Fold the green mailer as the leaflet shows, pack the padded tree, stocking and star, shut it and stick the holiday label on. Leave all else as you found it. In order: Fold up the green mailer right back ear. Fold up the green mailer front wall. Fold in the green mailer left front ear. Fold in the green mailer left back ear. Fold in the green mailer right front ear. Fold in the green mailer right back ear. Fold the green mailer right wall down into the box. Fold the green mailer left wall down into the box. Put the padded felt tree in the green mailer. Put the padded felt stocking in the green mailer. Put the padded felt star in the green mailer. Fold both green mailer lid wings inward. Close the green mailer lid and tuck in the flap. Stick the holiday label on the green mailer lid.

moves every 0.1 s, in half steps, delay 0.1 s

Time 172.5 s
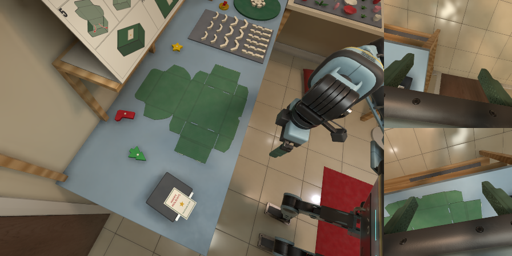C565 R570630303500600500460500408110e629594347 L526631197500600500461500408110e557601131

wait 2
R500502500 L500502500
Re500494502 Le502494498
Re502488502 Le501488496
Re503486504 Le501484496
Re503488504 Le501484496
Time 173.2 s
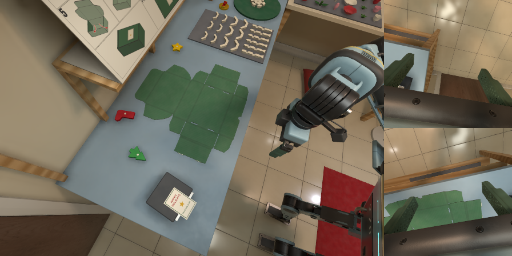C565 R570631303500600500460500408110e629592348 L526631197500600500461500408110e558599130

R498502500e503484504 Le503482495
Re503482504 L500502500e503480493
Re503478504 L500502500e503476493
Re503476504 Le503474493
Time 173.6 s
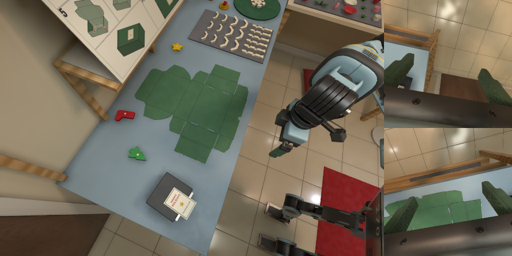C565 R569631303500600500460500408110e630588348 L526631197500600500461500408110e558594129

R500502500e503476504 Le503474495
Re503478504 Le503474495
Re502478502 Le501474496
Re502476502 Le503472495
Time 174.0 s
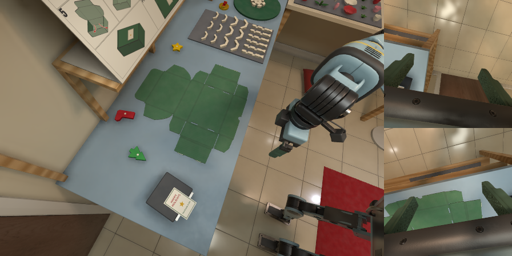C565 R570631303500600500460500408110e630583349 L526631197500600499461499408110e559588128

Re502476502 Le504472497
Re502476500 Le502474498
Re502474500 Le502472498
Re502472498 Le504468497
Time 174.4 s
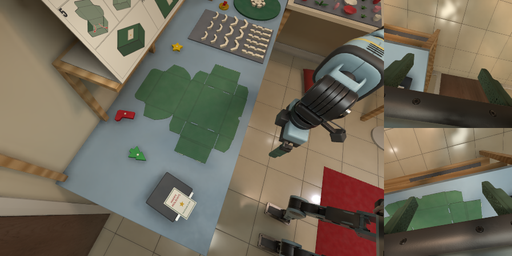C565 R570631303501600500460500408110e631577349 L526631196500600499461499408110e559582128

Re502476498 L500500500e504472499
R500500500e502482498 Le502478500
R500498500e502486498 L502498500e502482500
Re502484498 Le502484500
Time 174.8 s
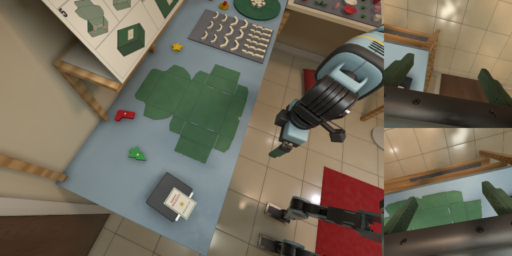C565 R570631303501600500460500408110e631573348 L526631196500600499461499408110e560577128

R500500500
L498496500
hold
hold
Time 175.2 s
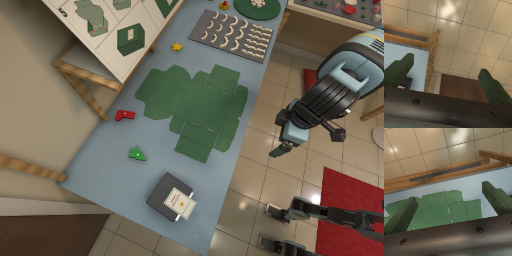C565 R569631303501600500460500408110e631572348 L526631197500600499461499408110e560576128

hold
hold
E499502
E487519
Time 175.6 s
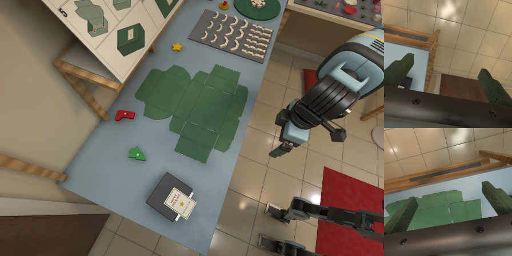C565 R570631303501600500460500408110e631572348 L526631197500600500461499408110e560576128

E469546
E451572
E445580
E455565
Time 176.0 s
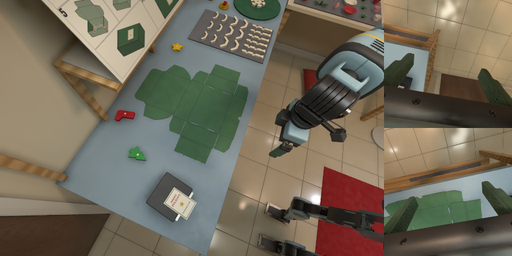C565 R570630303500600500460500408110e631572348 L526631196500600500461499408110e560576128

hold
hold
hold
hold
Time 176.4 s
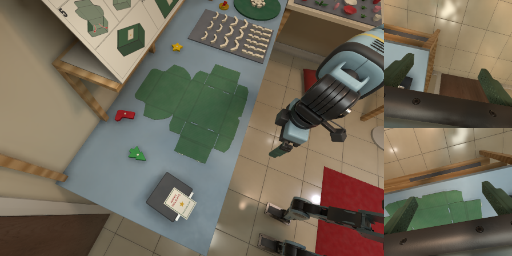C565 R570630303500600500460500408110e631572348 L526631196500600500461499408110e560576128

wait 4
L500500500500502500500
L499502503501506502500
L499504503500512504500
L497506503500516504500
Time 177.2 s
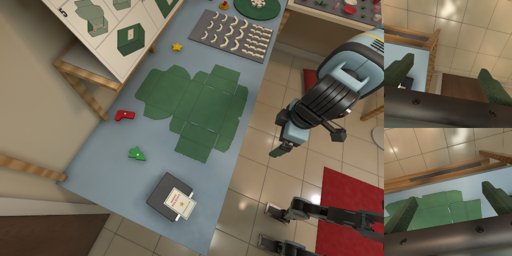C565 R569630303500600500460500408110e631572348 L525631197498600499457499410110e560576128

L493506505501520506500
L489508509501526513500e500500500
L482510514503532518500e502496499
L471508519504534524500e501502497
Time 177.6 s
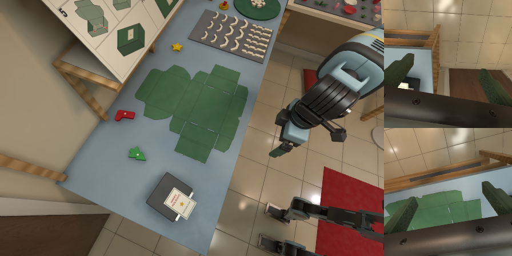C565 R570631303501600500460500408110e631572348 L522633199488599502438494422110e560576128

L463506525506536530500
R500498500 L457502532508540534500
L454496535507542536500
L457490541507546541500
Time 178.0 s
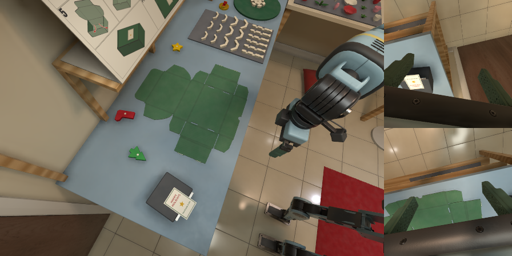C565 R570630303500600500460500408110e631572348 L514633205468594512422481440110e560579127

L459486546504550544500
L463478551504554549500
L470472557501558552500
L478464560498560555500
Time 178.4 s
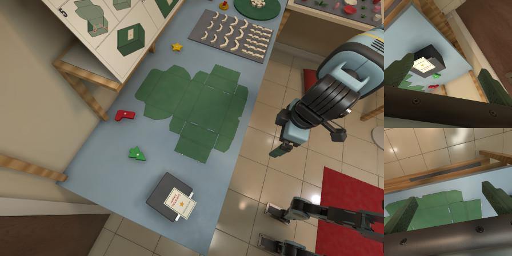C565 R570630303500600500460500408110e631572348 L506629216446578531416453473110e560581126

L488456564498562560500
L497448564500560561500
L506440565505554561500
L514434564508550560500
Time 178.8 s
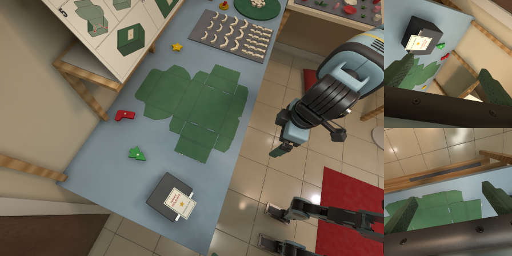C565 R570630303500600500460500408110e631572348 L505618230436551557441419506110e560584125

L525432559509548557500
L539434555509550557500
L552440549508550558500
L565450544503550558500e504506494
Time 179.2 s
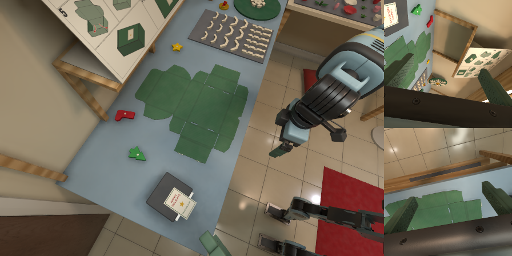C565 R570630303500600500460500408110e631572348 L515603244449518584491402516110e561588123

L578460538499552557500
L587472530497552558500
L592492521494552557500
L592502512492550558500
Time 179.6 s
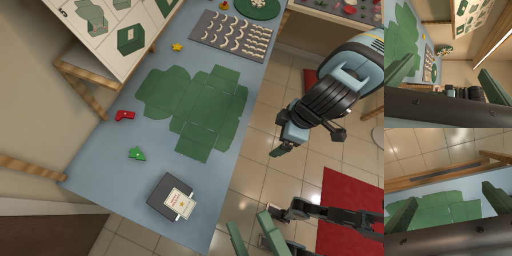C565 R570630303500600500460500408110e631572348 L534598250481507598540409514110e562589121

L591516504488548558500
L588530497484548555500e504510494
L580542489484546553500e504516494
L572556480481544552500e504514494
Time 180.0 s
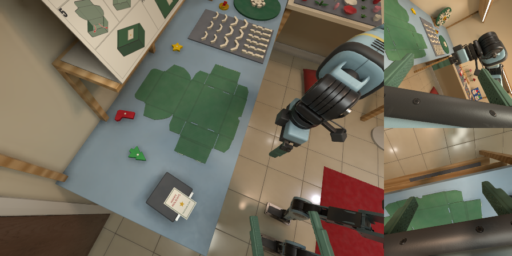C565 R570630303500600500460500408110e631572348 L552606248511517598576435503110e563592120

L562560473478542551500e505510491
L552564469477538547500e505510491
L540566465476534545500e504508494
L530568463477532543500e503506497
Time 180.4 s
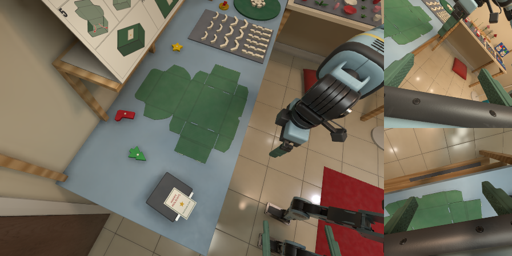C565 R570631303501600500460500408110e631572348 L562620242526540588593464488110e564594118

L520564461476530541500e503506497
L510560458475526537500e504506494
L503558457476524534500e503506497
L498552460479522531500e503504497
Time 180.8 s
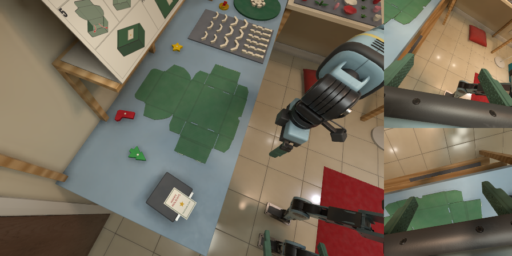C565 R570630303500600500460500408110e631572348 L564633233528562573596487474110e565595117

L493546464479518527500e501504497
L491540465480514524500e502504499
L490534467484512522500
L488528472486510519500
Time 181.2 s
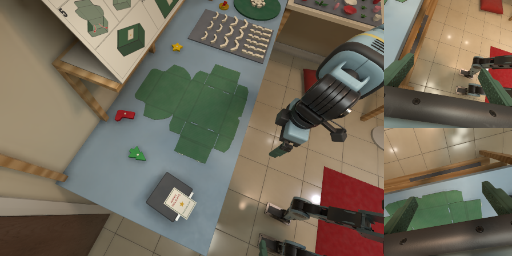C565 R570630303500600500460500408110e631572348 L562641225523576561594500465110e566596116

L490522476487508514500
L492516482490506511500
L494512487492504508500
L495508493496502506500
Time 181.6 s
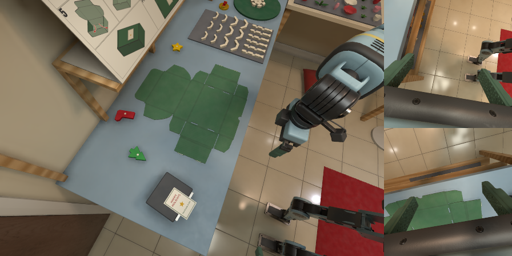C565 R570630303500600500460500408110e631572348 L561645222519581555592505461110e566596116

L498504496
hold
L500500500
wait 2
B501499500
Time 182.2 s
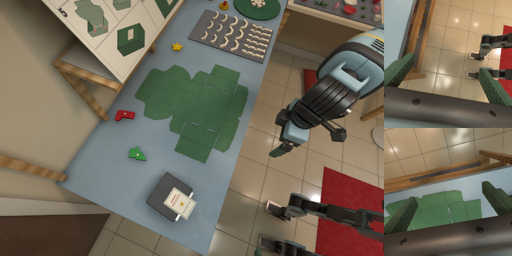C565 R570630303500600500460500408110e631572348 L560645221518582555592506461110e566596116

B505495500
B510491500
B515487500
B519482500
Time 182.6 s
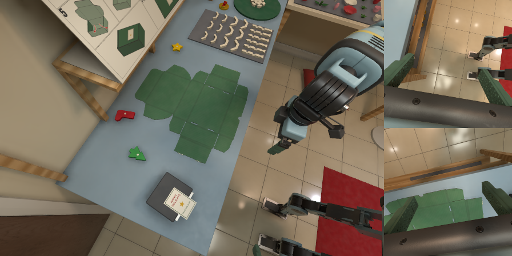C565 R567630309500600500460500408110e629572353 L558645227518582555592506461110e564596120

B523478501
B527475501
B530473501
B533470500
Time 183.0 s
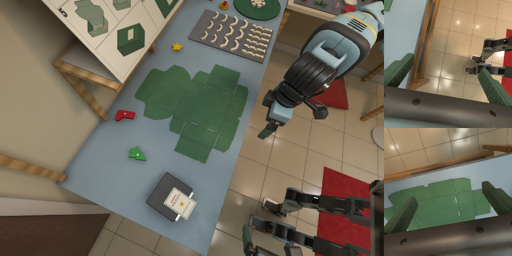C565 R560630323500600500460500408110e623572367 L551645242518582555592506461110e558596134

B536467500
B538465501
B540463501
B541463501
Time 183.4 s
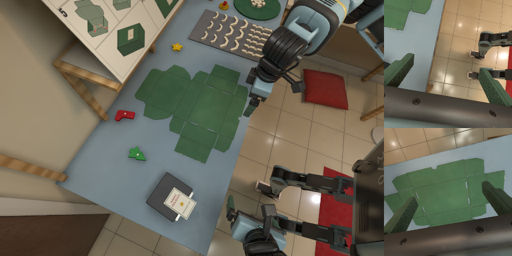C565 R552630341500600500460500408110e613572387 L543645260518582555592506461110e549596155

B541462501
B541462501
B540462501
B539464500
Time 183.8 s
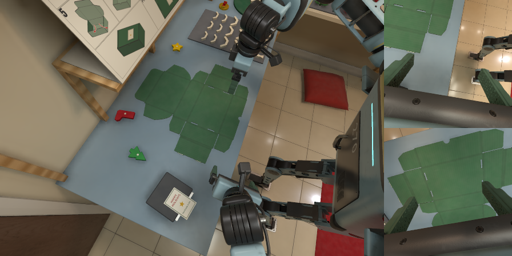C565 R540630366500600500460500408110e603572409 L532645285518582555592506461110e539596176

B538465500
B536467501
B534469501
B531472501
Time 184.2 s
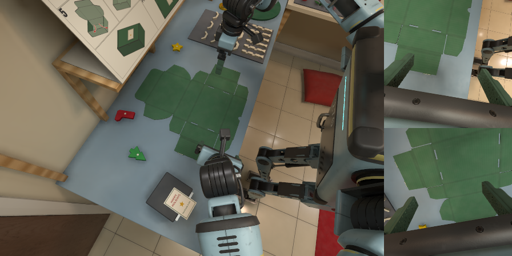C565 R532630385500600500461500408110e594572429 L523645304518582555592506462110e531596196

B527475500
B523479500
B519483500
B514486501
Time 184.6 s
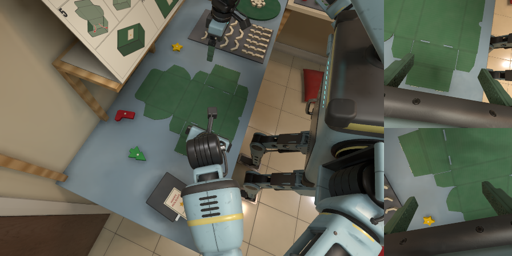C565 R526631397501600499461500408110e588572442 L518645315518582555592505462110e525596209

B510490501
B506495500
hold
hold
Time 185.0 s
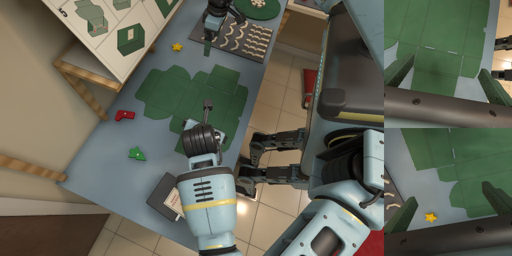C565 R525631400501600499461500408110e586572445 L517645318518582555592505462110e523596212

hold
hold
hold
hold
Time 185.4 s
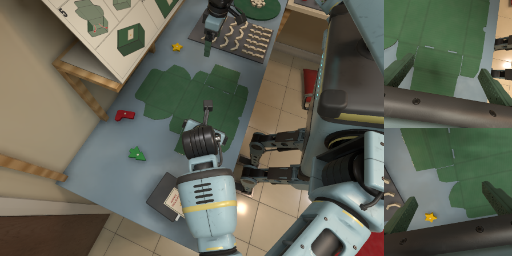C565 R525630399500600500461500408110e586572445 L517645318518582555592506462110e523596212

hold
R491518510500540500460 L522530532516500491460
R485536521500580500460 L542562563530502483460
R483546527500594500460 L540584564535502479460
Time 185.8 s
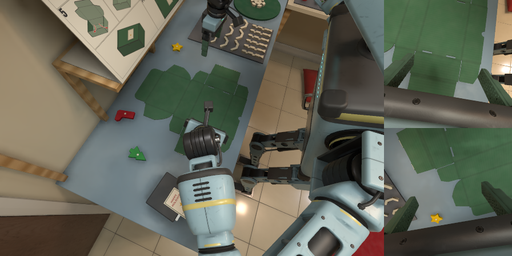C565 R523635402501600500430500429086e586574445 L522653326525572565592503461089e522600214

R482544529500594500460e499508503 L528592551536502478460
R487544531500596500460 L521600539533500482500
R491542530501596502460 L512598529526500485500
R496544532501596502500 L507562517514500492500
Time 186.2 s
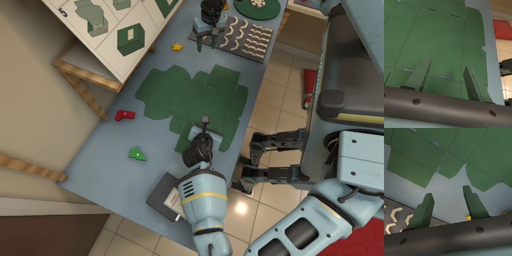C565 R521645408500600500400500493028e586576446 L526674333534553578592499461056e522618219

R496544532500596500500e505512507
R500544530500594500500e508510508 L501500502
R503544527500594500500e505514507
R506546526500596500500e508516510 L500502500
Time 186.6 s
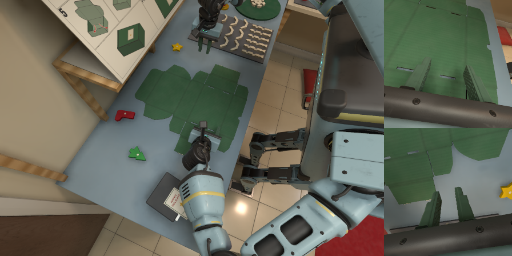C565 R521654414501600500415501552024e587580448 L526675334533552578592500461056e523620220

R507544521501596502500e508512508
R511546517501596502500e505514507
R512544512501596502500e504510505
R513546510500596500500
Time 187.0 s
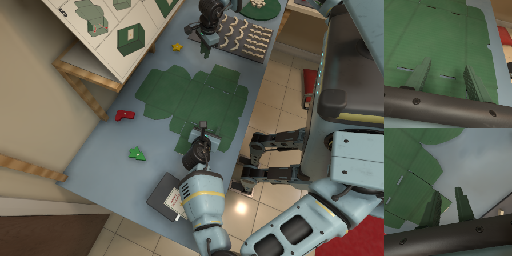C565 R523664418500600500471500596024e588582449 L526675334533552578592500461056e523620220

R510546504498594501500
R512556502498586501500
R508560499500572500500
R504540498502542499500
